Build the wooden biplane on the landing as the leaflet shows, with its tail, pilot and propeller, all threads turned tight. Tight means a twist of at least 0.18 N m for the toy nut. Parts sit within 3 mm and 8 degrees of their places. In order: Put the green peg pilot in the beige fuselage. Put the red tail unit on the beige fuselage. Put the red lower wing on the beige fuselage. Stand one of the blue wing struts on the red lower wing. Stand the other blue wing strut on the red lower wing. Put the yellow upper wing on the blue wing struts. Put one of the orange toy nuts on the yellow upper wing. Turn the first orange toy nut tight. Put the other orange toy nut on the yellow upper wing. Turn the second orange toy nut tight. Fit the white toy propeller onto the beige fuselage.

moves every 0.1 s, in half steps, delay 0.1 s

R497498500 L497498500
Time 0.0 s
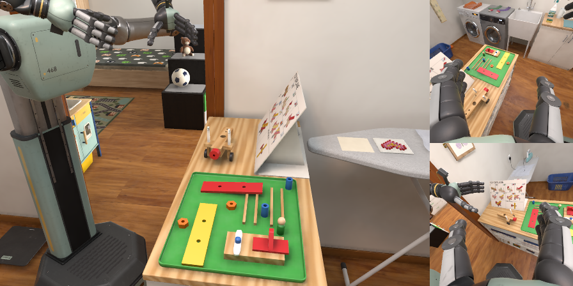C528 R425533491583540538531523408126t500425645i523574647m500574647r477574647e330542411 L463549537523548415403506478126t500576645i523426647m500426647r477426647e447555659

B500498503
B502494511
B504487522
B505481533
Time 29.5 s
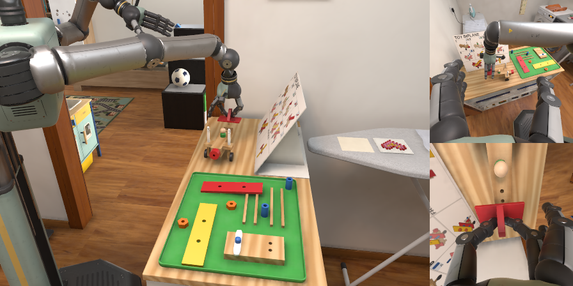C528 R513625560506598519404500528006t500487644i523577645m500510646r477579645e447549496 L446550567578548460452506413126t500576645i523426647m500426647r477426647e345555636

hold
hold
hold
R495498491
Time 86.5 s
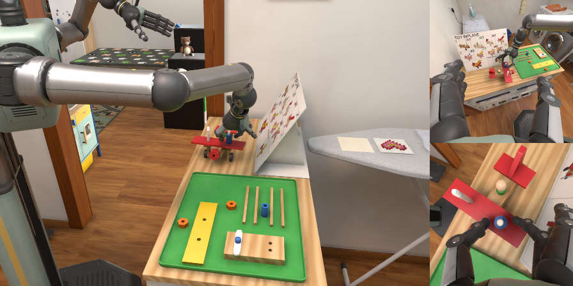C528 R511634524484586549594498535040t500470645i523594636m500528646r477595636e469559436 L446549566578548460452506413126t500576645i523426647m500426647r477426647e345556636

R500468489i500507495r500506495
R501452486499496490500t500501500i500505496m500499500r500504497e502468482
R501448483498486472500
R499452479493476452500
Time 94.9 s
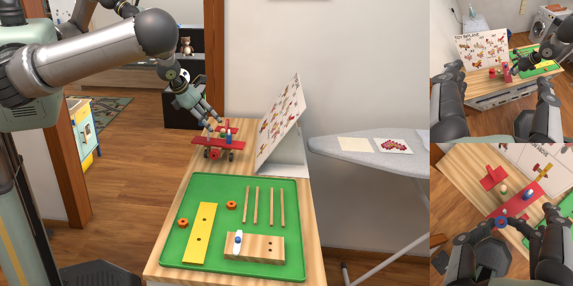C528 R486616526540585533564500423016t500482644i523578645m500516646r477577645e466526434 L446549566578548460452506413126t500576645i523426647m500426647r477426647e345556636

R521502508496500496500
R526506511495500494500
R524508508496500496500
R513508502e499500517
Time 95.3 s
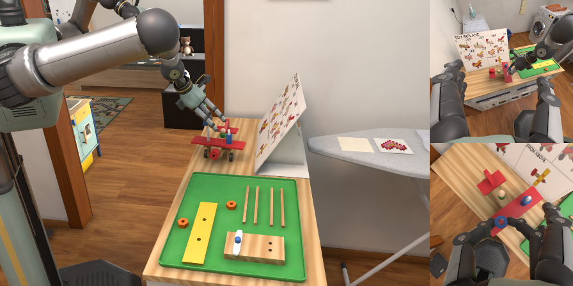C528 R490617529543585531564496423016t500482644i523578645m500516646r477577645e466527437 L446550567578548460452506413126t500576645i523426647m500426647r477426647e345556636

R504502499500502497500e500498508
Re500500506
R497498497
hold
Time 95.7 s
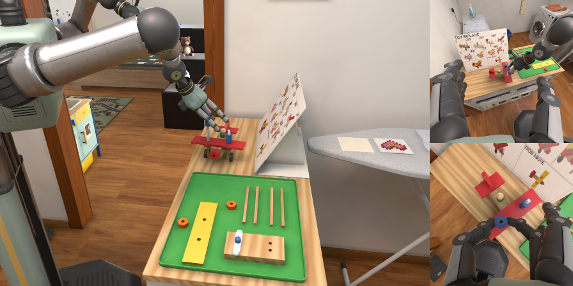C528 R491618529544585530563495422016t500482644i523578645m500516646r477577645e466526439 L445549566578548460452506413126t500576645i523426647m500426647r477426647e345556636

hold
R497500497
R497502497
R499506496
R500510497
R499510499
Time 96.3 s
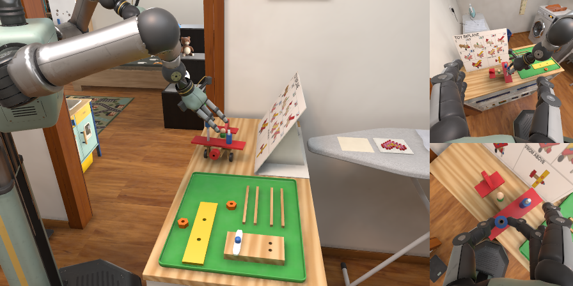C528 R491619529544585530563495422016t500482644i523578645m500516646r477577645e466527439 L446549567578548460452506413126t500576645i523426647m500426647r477426647e345556636

R497510497
R497510497
R497510497
R499510496
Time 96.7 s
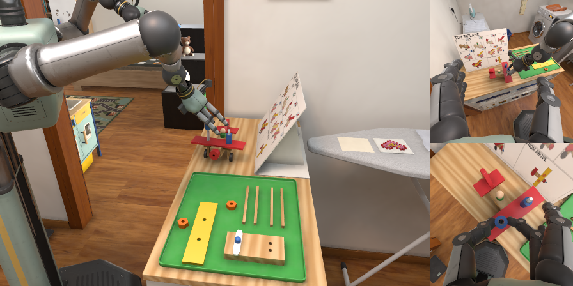C528 R491621529544585530563495422016t500482644i523578645m500516646r477577645e467529440 L446550567578548460452506413126t500576645i523426647m500426647r477426647e345556636

R500508497
R499504499
hold
hold
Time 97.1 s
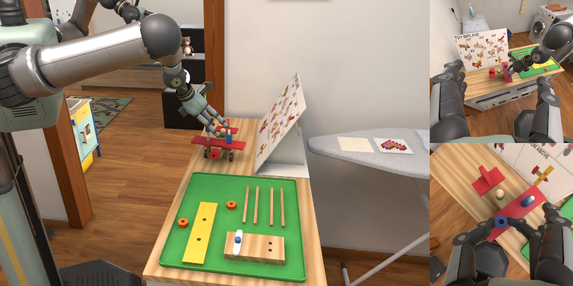C528 R491624529544585530563495422016t500482644i523578645m500516646r477577645e467530440 L446550567578548460452506413126t500576645i523426647m500426647r477426647e345556636

R499500496
R499512496
R499524499
R499530499
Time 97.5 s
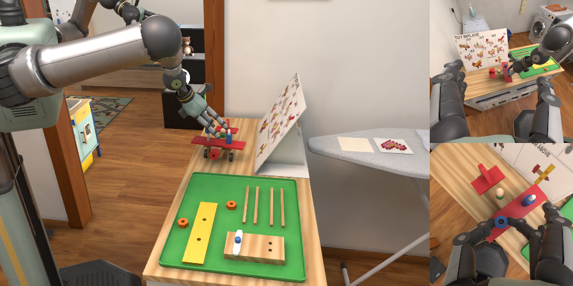C528 R491626529544585530563495422016t500482644i523578645m500516646r477577645e467531440 L445549567578548460452506413126t500576645i523426647m500426647r477426647e345556636

R500530497500500500500
R499528496
R497522497
R497510497
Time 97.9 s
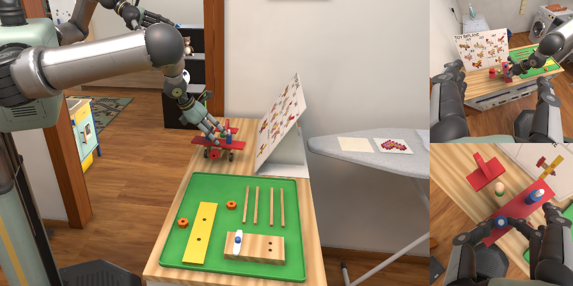C528 R491632529544585530563495423016t500482644i523578645m500516646r477577645e468535441 L446550567578548460452506413126t500576645i523426647m500426647r477426647e345556636

hold
hold
R500500497t500503499m500495498
Rt500501500m500499500
Rt500499500m500501500
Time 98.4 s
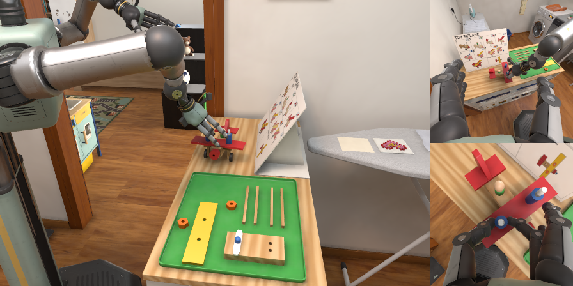C528 R491633529544585530563495423017t500482644i523578645m500516646r477577645e468536442 L445549567578548460452506413126t500576645i523426647m500426647r477426647e345556636

Rt500499500
Rt500499500m500501500
R499498499t500498500m500501500
Rt500494500i500502499m500505500r500502499
R497494497t500491500i500513493m500509500r500512494
R495484494t500492500i500518489m500509500r500517491
R492472494t500494500i500518488r500514492
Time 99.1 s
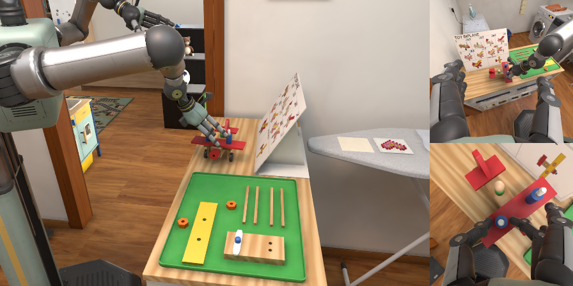C528 R491633529544585530563495423031t500475645i523585642m500523646r477584642e468536442 L446550567578548460452506413126t500576645i523426647m500426647r477426647e345556636

R490464493i500512491r500513491
R492466491i500508494r500510492
R495480494i500505496
R497492497
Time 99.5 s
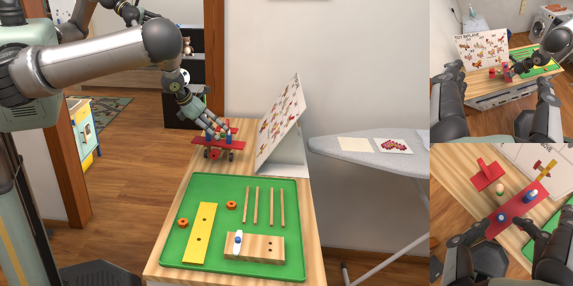C528 R490626528544585530563495423039t500471645i523601631m500528646r477600631e467532440 L445549566578548460452506413126t500576645i523426647m500426647r477426647e345556636

Ri500501499r500503497
Ri500501499
hold
Rt500493502m500507502
Rt500478505m500522505
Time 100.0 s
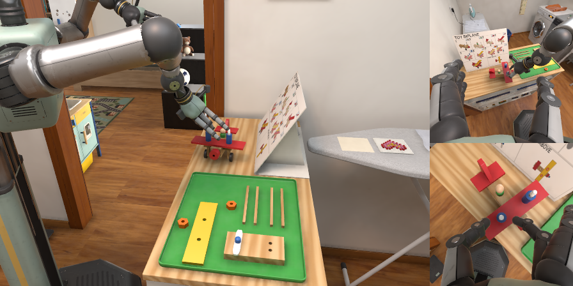C528 R490626528544585530563495423040t500470645i523602629m500528646r477600631e467531440 L446550567578548460452506413126t500576645i523426647m500426647r477426647e345556636

Rt500463503m500536503
Rt500464499m500538498
Rt500471496m500526496
Rt500483495
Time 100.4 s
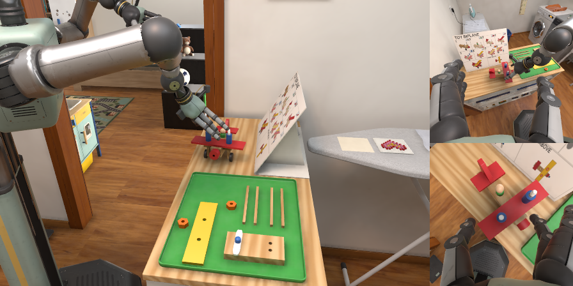C528 R490626528544585530563495423112t500437649i523602629m500566649r477600631e467531440 L446550567578548460452506413126t500576645i523426647m500426647r477426647e345556636

hold
hold
R499494476507510505500t500500499m500499499r500503498
R502488452514524509500t500504500m500495500
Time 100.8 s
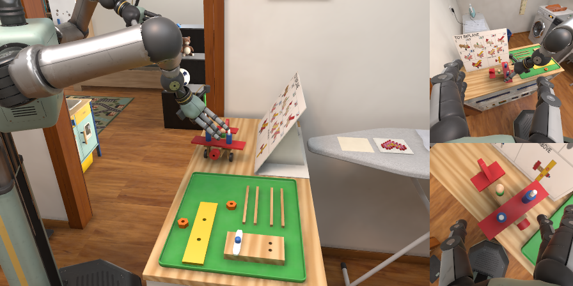C528 R490626527544585530562495422126t500425645i523602629m500573647r477600631e467531440 L446550567578548460452506413126t500576645i523426647m500426647r477426647e345556636

R505484429519534512500t500507500m500492500
R507484417522540512500t500510500m500491500e492502415
R509484413525546509500t500511500m500490500
R507486414525548507500t500509499m500490499
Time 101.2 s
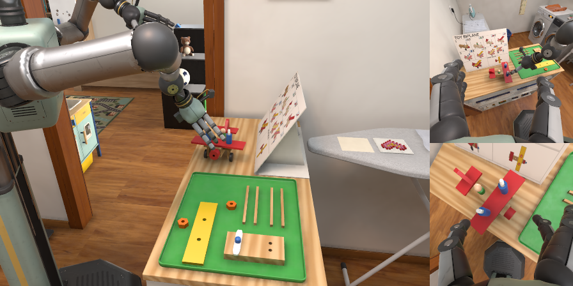C528 R491623512545584531538513409112t500434645i523602629m500563647r477602629e466532424 L446549566578548460452506413126t500576645i523426647m500426647r477426647e345556636

R506490415523546504500t500507499m500490499
R506494415523546504500t500506500m500490500
R505496414523548501500t500506500m500490500
R502498411523548501500t500507500m500489497e473512435
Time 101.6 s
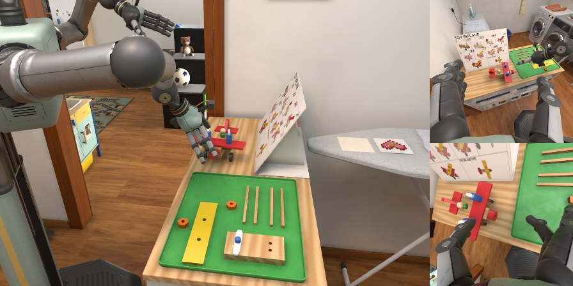C528 R493621494553579529504532405091t500442645i523602629m500551647r477603629e462535405 L446549567578548460452506413126t500576645i523426647m500426647r477426647e345556636

R500502412523548501500t500508500m500488492e470510438
R500502412521548502500t500509500m500489488
R498504412521548505500t500509498m500490487
R498508412521548508500t500509495m500490491
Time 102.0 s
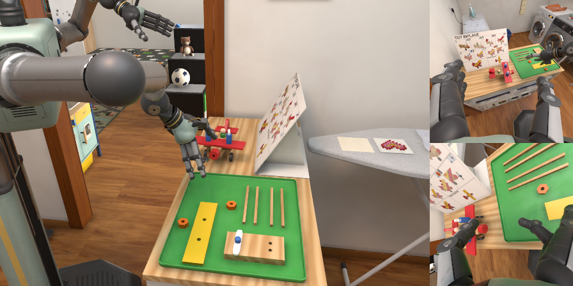C528 R493621474562576521471547417068t500451645i523602629m500536637r477603629e455538391 L446549566578548460452506413126t500576645i523426647m500426647r477426647e345556636

R496512411519548512500t500509492m500490496
R493512411518546516500t500509489m500490499
R493514416516544520500t500509488m500495500e455506452
R493518419516542523500t500509491m500495500
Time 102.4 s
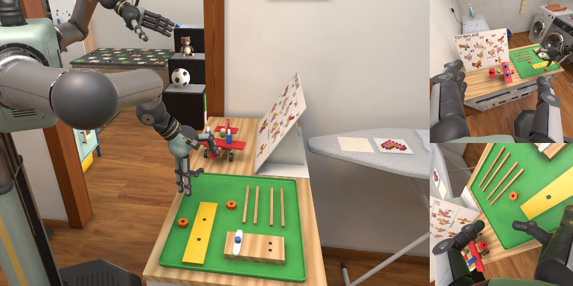C528 R492624455559580511439554441044t500463636i523602629m500524631r477603629e446542378 L446549566578548460452506413126t500576645i523426647m500426647r477426647e345556636

R493520425515542527500t500508495m500496500
R494522429513540532500t500507499
R495526436510538534500t500506500
R492530439509538536500t500507501
